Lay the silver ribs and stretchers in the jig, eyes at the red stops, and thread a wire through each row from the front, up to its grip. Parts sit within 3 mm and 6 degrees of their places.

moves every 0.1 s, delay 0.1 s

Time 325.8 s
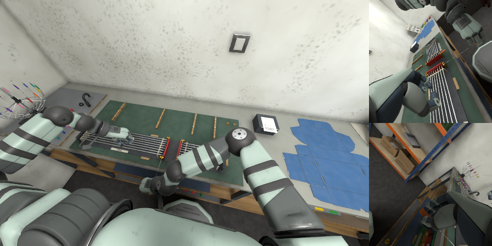C552 R460662276500600498403500524008t512528605i520548606m505549606r492535550e545585296 L429635323501600500403501478003t514472591i515449592m505463562r492466555e378580263 E512552

R502500503
R502500503
R502499503
R501499503
R501499503
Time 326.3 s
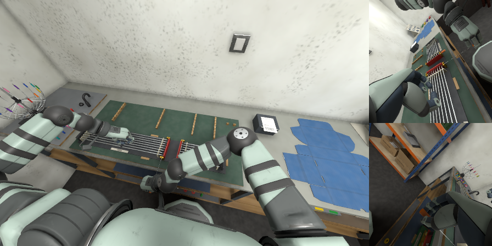C552 R461662278500600498403500524008t512528605i520548606m505549606r492535550e546585296 L429635323501600500403501478003t514472591i515449592m505463562r492466555e378580263 E512552

R501499503
R502500503
R502500503
R502499503
R502499503
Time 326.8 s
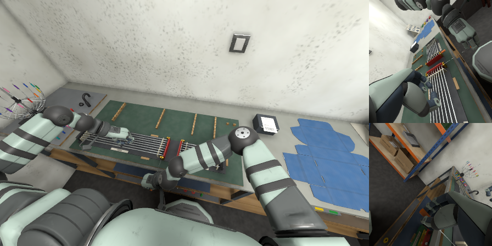C552 R461662280500600498403500524008t512528605i520548606m505549606r492535550e547584296 L429635323501600500403501478003t514472591i515449592m505463562r492466555e378580263 E512552

R501500504
R501500504
R502499504
R502499504
R502499504
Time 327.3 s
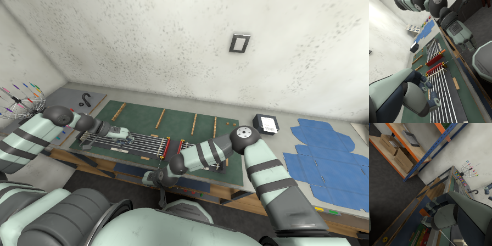C552 R462662283500600498403500524008t512528605i520548606m505549606r492535550e548583296 L429635323501600500403501478003t514472591i515449592m505463562r492466555e378580263 E512552

R502500504t502508498
R502500504
R502499504
R502499504e503503500
R502499504
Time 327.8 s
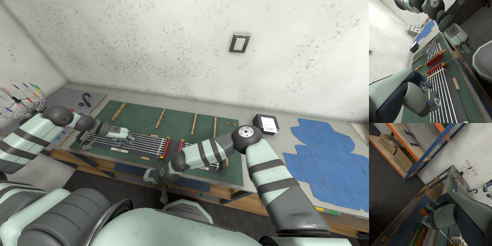C552 R462662286500600498403500524008t513528605i520548606m505549606r492535550e549583296 L429635323501600500403501478003t514472591i515449592m505463562r492466555e378580263 E512552

R502499504
R501499505
R501500505
R502500504500499500500
R502499504
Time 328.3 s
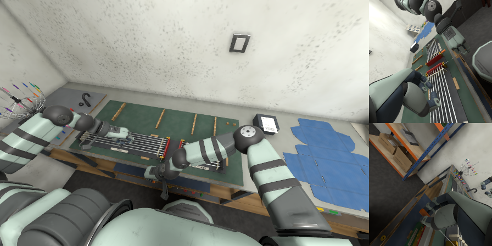C552 R463662288500600498403500524008t513528605i520548606m506549606r492535550e550583296 L429634323501600500403501478003t514472591i515449592m505463562r492466555e378580263 E512552

R502499504
R502499504
R502500503
R501500502
hold
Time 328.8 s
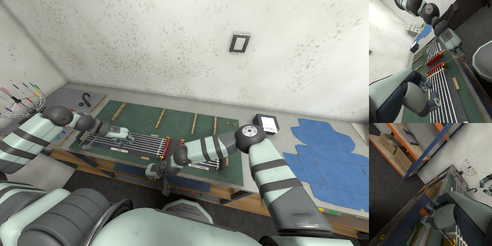C552 R464662291500600498403500523008t513528605i520548606m505549606r492535550e551582296 L429634323501600500403501478003t514472591i515449592m505463562r492466555e378580263 E512552

R501499499
hold
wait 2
R500499500499500500500
hold
R501499501
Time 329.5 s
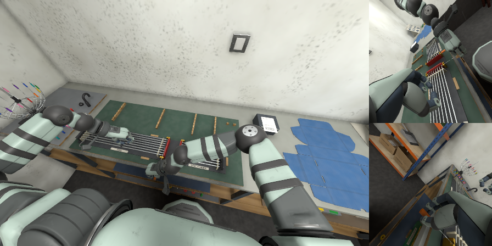C552 R464662292500600497403501523008t513528605i520548606m505548606r492535550e551582296 L429634323501600500403501478003t514472591i515449592m505463562r492466555e378580263 E512552

R501499502
R501499502500501500500
R501500502
R501500503
R502499503
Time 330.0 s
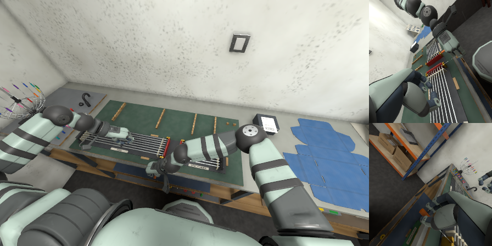C552 R464662293500600497403501524008t513528605i520548606m505548606r492535550e551582296 L429634323501600500403501478003t514472591i515449592m505463562r492466555e378580263 E512552

R502499503
R501499503
R501499503
R501499503
R502500503
